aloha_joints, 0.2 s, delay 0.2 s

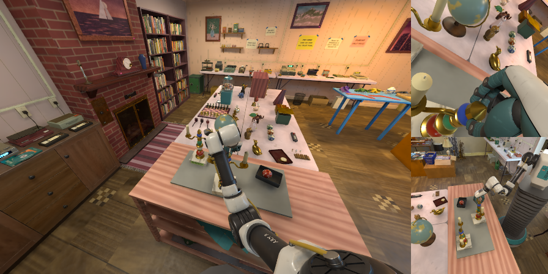R joints 31 8 101 -17 -103 36, 519 -348 1064, 0 1 -100, 69 -73 -1, 21, tips 15 26 124, 24 62 126, 6 62 125, -10 40 59, -21 39 53. Torso joints 436. Base. Camera 75 -37 1556, 75 -31 -58, -38 -93 0
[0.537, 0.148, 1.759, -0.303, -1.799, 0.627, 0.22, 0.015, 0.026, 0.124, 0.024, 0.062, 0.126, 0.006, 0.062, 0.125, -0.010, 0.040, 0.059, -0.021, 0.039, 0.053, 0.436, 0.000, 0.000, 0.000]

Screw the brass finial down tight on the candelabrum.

[0.688, 0.035, 1.446, -0.674, -1.968, 1.164, 0.27, 0.015, 0.022, 0.124, 0.024, 0.067, 0.126, 0.006, 0.066, 0.125, -0.010, 0.040, 0.060, -0.021, 0.039, 0.054, 0.436, 0.000, 0.000, 0.000]
